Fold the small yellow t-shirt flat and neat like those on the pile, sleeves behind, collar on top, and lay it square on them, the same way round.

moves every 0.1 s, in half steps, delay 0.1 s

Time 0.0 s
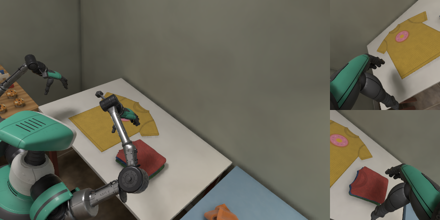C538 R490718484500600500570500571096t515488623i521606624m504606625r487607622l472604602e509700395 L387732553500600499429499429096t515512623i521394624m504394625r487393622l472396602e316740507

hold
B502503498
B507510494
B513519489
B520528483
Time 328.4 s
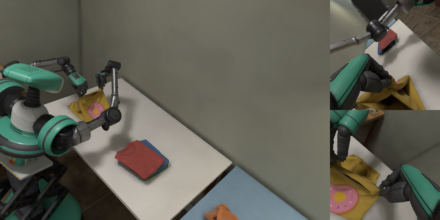C538 R438754610505600496422507562000t516538625i522553626m503552625r487547622l472549610e468743527 L413754577522597492424523561000t515460625i521449626m505453626r487453622l472451609e308743600

R464524526 L462526526496500496500
R466526524500500498500 L466526524496500496500
R470526520498500496500 L470526522496500498500
R474526518 L472526520498500498500
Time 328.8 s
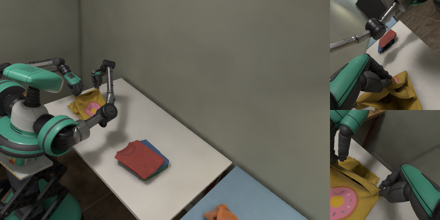C538 R431759616507600494422509562000t516538625i522553626m503552625r487547622l472549610e462743532 L405759583526596489425528560000t515460625i521449626m505453626r487453622l472451609e297746596

R478524518500500498500 L474526518498500496500
R480522514500500498500 L480522514
R488512508 L488512508
L496504502
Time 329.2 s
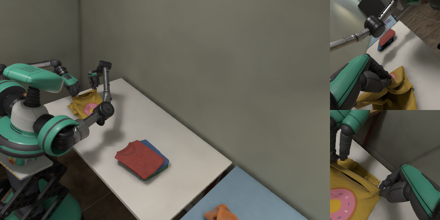C538 R426765620509599493422512561000t516538625i522553626m503552625r487547622l472549610e457743535 L400764587528595487425531559000t515460625i521449626m505453626r487453622l472451609e291747593

R500498500500500500500
hold
hold
hold
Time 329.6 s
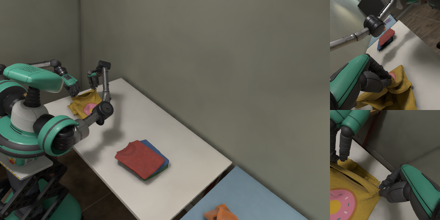C538 R425765620509599492422512561000t516538625i522553626m503552625r487547622l472549610e456743535 L400765587528595487425530559000t515460625i521449626m505453626r487453622l472451609e291747592

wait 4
R502498498 L500498498
R508492496 L506490496498500498500
R514486494 L512482494e508492506
R520480492502500502500 L520476492
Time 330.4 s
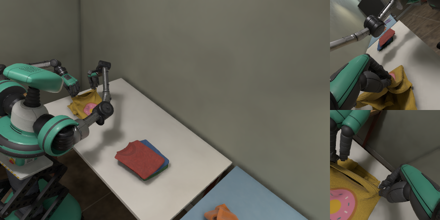C538 R426764620509599492422512561000t516538625i522553626m503552625r487547622l472549610e457743535 L400764587529595486425531559000t515460625i521449626m505453626r487453622l472451609e291747593

R524478490 L524474490500500498500
R528480490502500502500 L528472490498500498500
R532480492502500502500 L530470490498502498500
R534482492 L532472492498500496500
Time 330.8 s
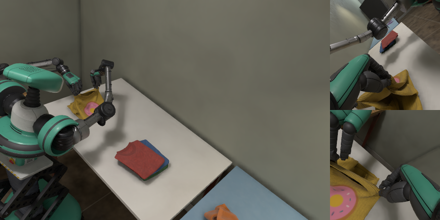C538 R431760618508599494422510562000t516538625i522553626m503552625r487547622l472549610e460742533 L405759585530594486426532559000t515460625i521449626m505453626r487453622l472451609e296746595

R534486492500500502500 L534474492498500496500
R536490494502500502500 L534476494498500496500
R538492496502500502500 L536478494
R538494496 L536480496498500498500
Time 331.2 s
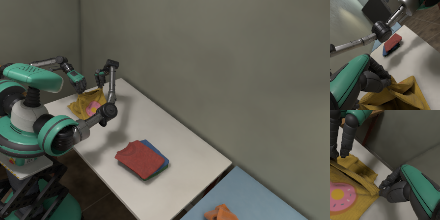C538 R438757616507600495422508562000t516538625i522553626m503552625r487547622l472549610e463741531 L412753584531594484427535558000t515460625i521449626m505453626r487453622l472451609e303746599

R534496498 L534484498498500498500
R530498498 L528486498498500496500
R524498500 L522488500
R514498500502500502500 L514494500i497526487
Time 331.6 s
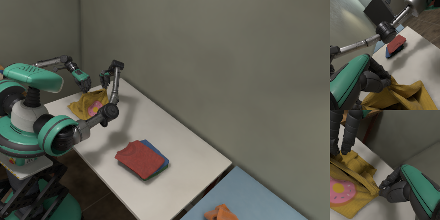C538 R445757616506600495422508562000t516538625i522553626m503552625r487547622l472549610e464740530 L420750583533593483427537558000t515460625i521449626m505453626r487453622l472451609e311746601

hold
hold
hold
hold
hold
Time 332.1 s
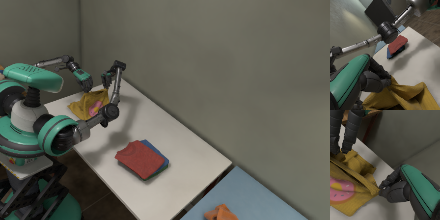C538 R447756616505600496422506562000t516538625i522553626m503552625r487547622l472549610e465740529 L421749583533593483427537558000t515461625i521449626m505453626r487453622l472451609e313746601

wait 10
R496504504 L494504502
R492510506 L490510506e486498496
R488514508 L488514508
R488514508 L488512506
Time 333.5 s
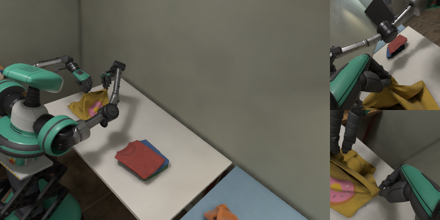C538 R446758617505600496422506562000t516538625i522553626m503552625r487547622l472549610e464741530 L420751584533593483427537558000t515461625i521449626m505453626r487453622l472451609e311746601

R488510506 L488512506
R488506504500500498500 L488510504
R484502498 L486508498
R482500492 L482506490
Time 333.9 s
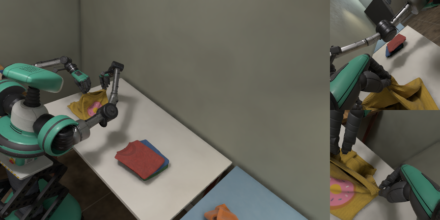C538 R443760618506600496422507562000t516538625i522553626m503552625r487547622l472549610e463741531 L418753585533593482427537558000t515460625i521449626m505453626r487453622l472451609e308747600

R480500486 L478506484
R476500482498500498500e512508492 L474506480
R472500480e512506492 L472506478
R472500480 L472504478
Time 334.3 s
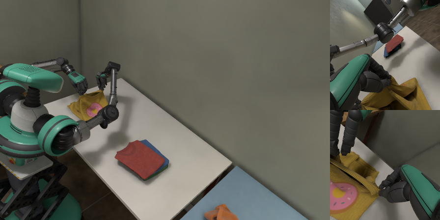C538 R439760615507600495422509562000t516538625i522553626m503552625r487547622l472549610e464743530 L413755582534593483427537558000t515460625i521449626m505453626r487453622l472451609e303747598

R474500480 L474502480
R476502480 L474506480
R478500484 L476508482
R478500486 L478506484
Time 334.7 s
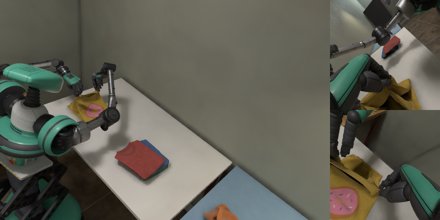C538 R433760611507600495422509562000t516538625i522553626m503552625r487547622l472549610e466746528 L407756578534593483427537558000t515460625i521449626m505453626r487453622l472451609e297747596

R478500486 L478504486
R480502484 L480504486
R482502486 L482504486
R484500488 L482504486
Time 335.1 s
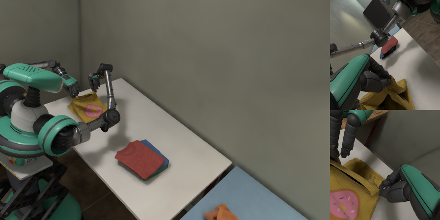C538 R428761608507600495422509562000t516538625i522553626m503552625r487547622l472549610e467748527 L403757575534592482427537558000t515460625i521449626m505453626r487453622l472451609e291747593

R484500490 L484504490
R486500490 L488502492
L492502494
hold
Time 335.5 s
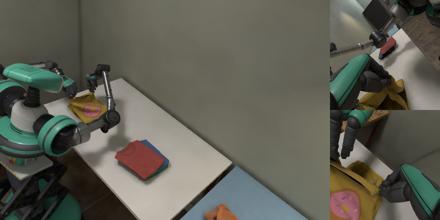C538 R425761606507600495422509562000t516538625i522553626m503552625r487547622l472549610e467749526 L400758573534592482427537558000t515460625i521449626m505453626r487453622l472451609e288746591

hold
L500498500
hold
L502496500
R504490496 L506488498
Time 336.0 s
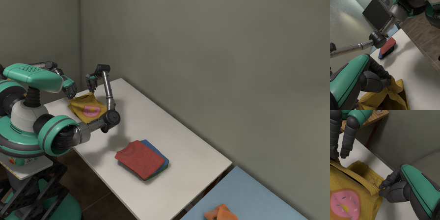C538 R425761606507600495422509562000t516538625i522553626m503552625r487547622l472549610e467749526 L399758573534593482427537558000t515460625i521449626m505453626r487453622l472451609e287746590

R508482494 L510478496e512492510
R512478492 L516470496
R514476490 L520468498
R516474492502500502500 L522470500
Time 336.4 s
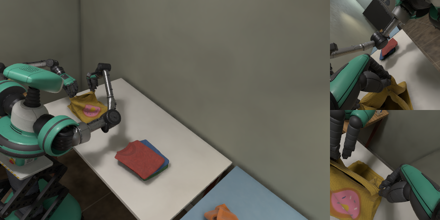C538 R427757605507600495422509562000t516538625i522553626m503552625r487547622l472549610e468748526 L402754573533593482427537558000t515460625i522449626m505453626r487453622l472451609e290745592

R516476494 L522474502
R516478496 L524480506500500498500
R518478496 L526486512502498498500
R520482500 L530490516504498498500
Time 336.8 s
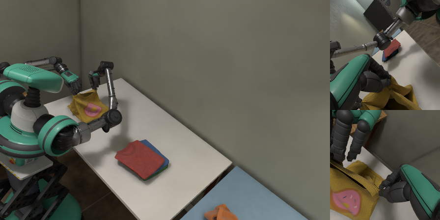C538 R431752603506600496422507562000t516538625i522553626m503552625r487547622l472549610e470746525 L407749574534592482427537558000t515460625i522449626m505453626r487453622l472451609e297744596

R522486504 L534492520504498496500
R524490510 L536494524504498496500
R528490516 L536496526504498496500
R530492520 L534496528504498496500
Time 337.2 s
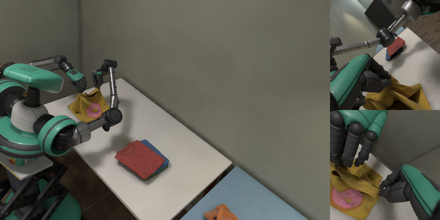C538 R436750605506600496422507562000t516538625i522553626m503552625r487547622l472549610e470744525 L415747578536592486427537558000t515460625i522449626m505453626r487453622l472451609e304745599

R532494522500500500500 L530498528504498496500e524494508
R528496524 L528500528504498496500
R526498524 L524500526504496496500
R522502522 L522504524504498498500
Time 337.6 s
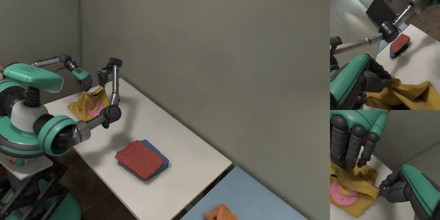C538 R442749609505600495422507562000t516538625i522553626m503552625r487547622l472549610e468740527 L422747584538592488428538558000t515460625i522449626m505453626r487453622l472451609e310744601

R520502522 L520506524506498498500
R518502520 L520508522506498496500
R516502518 L516506520504498496500
R514502516 L514506518502498498500
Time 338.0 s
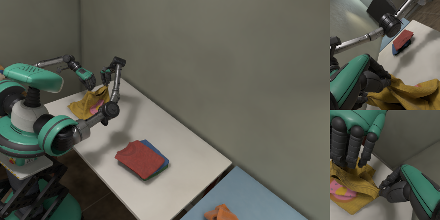C538 R447749614505600495422507562000t516538625i522553626m503552625r487547622l472549610e465737529 L426749589541591492428537558000t515460625i522449626m505453626r487453622l472451609e314745602

R512504512 L512506516502498498500
R508502506 L506504510502498498500
hold
hold
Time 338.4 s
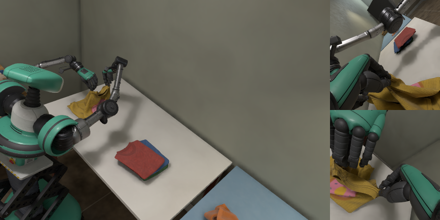C538 R449750616506600495422507562000t516538625i522553626m503552625r487547622l472549610e463735531 L429750592542591493427538557000t515460625i522449626m505453626r487453622l472451609e316746602

hold
hold
hold
hold
hold
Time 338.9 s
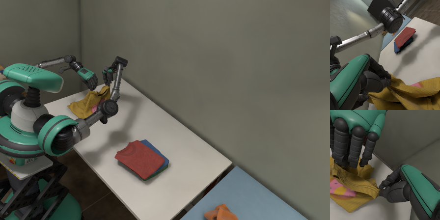C538 R449750616506600495422507562000t516538625i522553626m503552625r487547622l472549610e463735531 L428750592542591494427538557000t515460625i522449626m505453626r487453622l472451609e315746602

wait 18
R498498500 L498504502
R498498502 L496510504
R498500502 L496516506498502502500
R496500502 L494516508
L494518508
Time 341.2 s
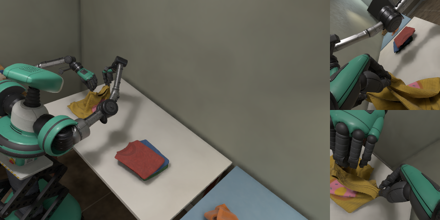C538 R449750616506600495422507562000t516538625i522553626m503552625r487547622l472549610e463735531 L428752593541591493427538558000t515460625i522449626m505453626r487453622l472451609e315747602

R496500500 L492518508
L490518508498500502500
R496500498 L490516508
R494500496 L488514508498502502500
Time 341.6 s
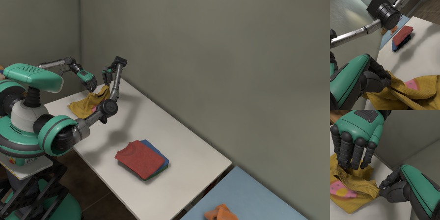C538 R448750617506600495422507562000t516538625i522553626m503552625r487547622l472549610e462735531 L426756595540591492427537558000t515460625i522449626m505453626r487453622l472451609e313749601

R492500494 L486514504498502502500
R488500490 L478514498498502502500
R482500482 L470512490496502502500e470496492
R476500476 L464510484
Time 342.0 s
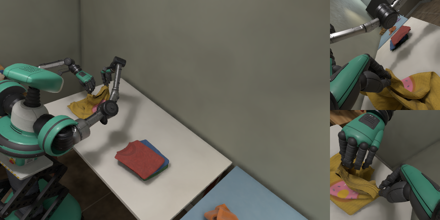C538 R446751616506600496422507562000t516538625i522553626m503552625r487547622l472549610e463736531 L423759596539591490428537558000t515460625i522449626m505453626r487453622l472451609e311750600

R474498474e520516486 L460510480498502504500
R474500474e518514486 L458512480496502504500
R474500474e514514488 L460512482
R476500476 L462512486496502502500
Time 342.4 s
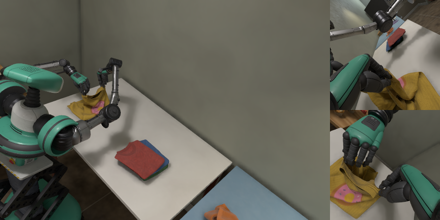C538 R441751611506600496422507562000t516538625i522553626m503552625r487547622l472549610e467740528 L415762592537592487427537558000t515460625i522449626m505453626r487453622l472451609e303750598

R476502478 L464516488496502502500
R478502478 L466518492496502500500
R478502480 L468518492496502500500
R478502480 L468516492
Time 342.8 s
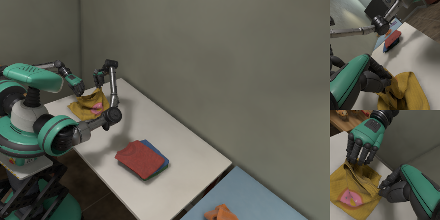C538 R436751606506600496422507562000t516538625i522553626m503552625r487547622l472549610e469743526 L407765590537592484428539557000t515460625i522449626m505453626r487453622l472451609e295750594

R478502480 L468516492496500500500
R480502482 L472516494
R482502484 L474514494496502502500
R484502486 L476512496
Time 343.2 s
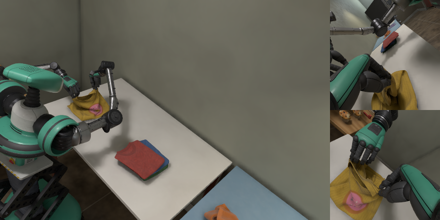C538 R431752602506600496422507562000t516538625i522553626m503552625r487547622l472549610e471746524 L400769588537591482428540557000t515460625i522449626m505453626r487453622l472451609e288749590

R486502488 L480512496
R490502492
hold
hold
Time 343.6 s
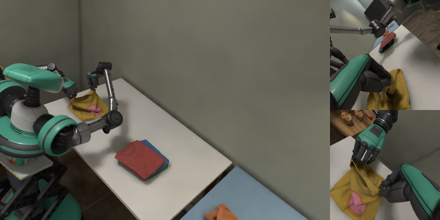C538 R428752600506600496422507562000t516538625i522553626m503552625r487547622l472549610e471747524 L396771588536591481428540557000t515460625i522449626m505453626r487453622l472451609e285748588

L500500500
R500498500
hold
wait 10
R496504500
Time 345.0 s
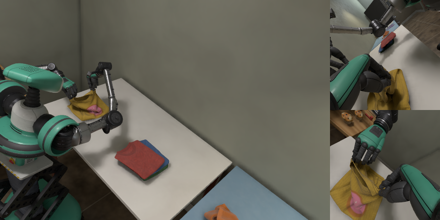C538 R428752600506600495422507562000t516538625i522553626m503552625r487547622l472549610e471747524 L396771588536591481428540557000t515460625i522449626m505453626r487453622l472451609e285748588

R494508500
R492510500 L498500500
R490512500
R490514502 L496502502
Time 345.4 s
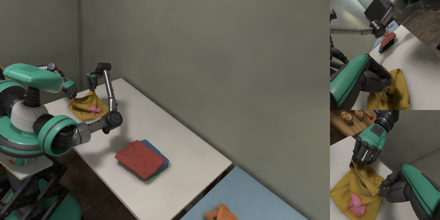C538 R427754600506600495422507562000t516538625i522553626m503552625r487547622l472549610e471748524 L396771588536591481428540557000t515460625i522449626m505453626r487453622l472451609e285748588

R490514504 L496502502
R488514506 L496502502
R488516508 L496502502
R488518510 L494504504
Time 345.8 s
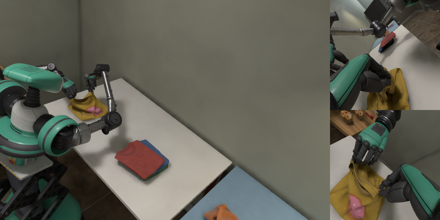C538 R424758601506600495422507562000t516538625i522553626m503552625r487547622l472549610e470750524 L395772588536591481428540557000t515460625i522449626m505453626r487453622l472451609e284748588

R488520514 L494504504
R488518518 L492506504498500498500
R490518524500500498500 L490508506
R492520532498500498500 L488510508
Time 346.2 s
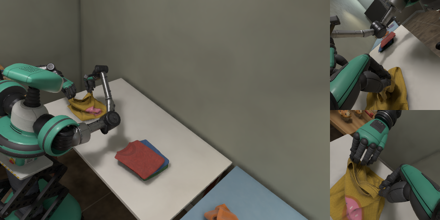C538 R422762605506600495422507562000t516538625i522553626m503552625r487547622l472549610e468751526 L394773589537591480428541556000t515460625i522449626m505453626r487453622l472451609e283748587

R492520536498500498500 L486510510
R494520538 L486512510
R492522538500500498500 L486514510
R490524538 L486514510500500498500
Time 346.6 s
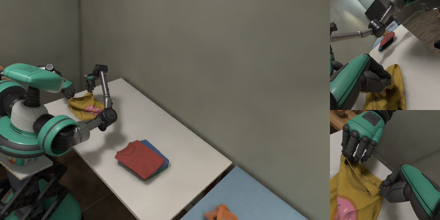C538 R421766613507600494422509561000t516538625i522553626m503552625r487547622l472549610e463750530 L391776592537591480429542556000t515460625i522449626m505453626r487453622l472451609e282748586

R486524536500500498500 L486514510498500498500
R484526534 L486516512
R482530532500500498500 L486516514498500498500
R480534530e472486516 L486516514
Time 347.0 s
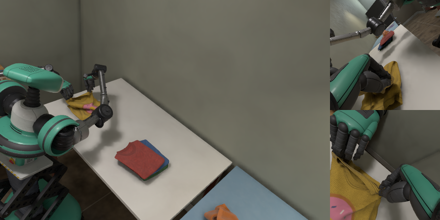C538 R418772620508599493422511561000t516538625i522553626m503552625r487547622l472549610e456748534 L388779594538590479429543556000t515460625i522449626m505453626r487453622l472451609e280748584

R478532530500500498500e474480514 L486516512
R482530528e472480514 L488516510500500498500
R482530526e470486512 L490518510498500498500
R486526522e474486512 L490516512
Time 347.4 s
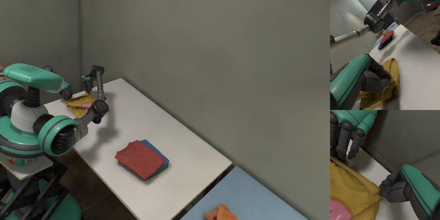C538 R414779627509599492422512561000t516538625i522553626m503552625r487547622l472549610e449745538 L386783597540589478430545555000t515460625i522449626m505453626r487453622l472451609e279748583

R488526518e474490510 L492516510
R490522516e474492510 L494514508500500498500
R490522514e474494510 L496512506
R492520512e476496510 L496512506
